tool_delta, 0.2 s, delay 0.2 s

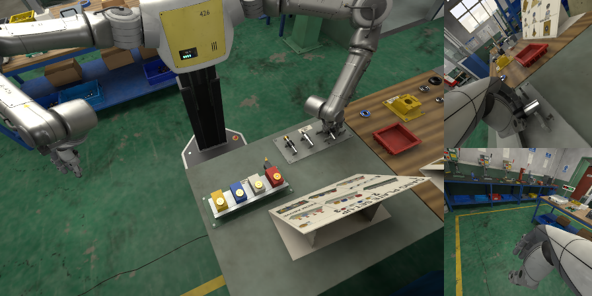R -506 551 301, -11 92 -36, -89 7 45, 33, tips 15 26 134, 26 75 135, 7 75 135, -11 43 71. L 441 862 632, 6 100 2, -95 7 -29, 20, tips 16 -33 134, 26 -69 135, 6 -69 135, -11 -44 64. Base. Camera 880, -7 84 54, 100 9 0

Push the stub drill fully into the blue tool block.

R500500500500500500501t500500500m500500500r500500500 L502520463502507499485t503473490i498515495m499512495r500499497 B500500500
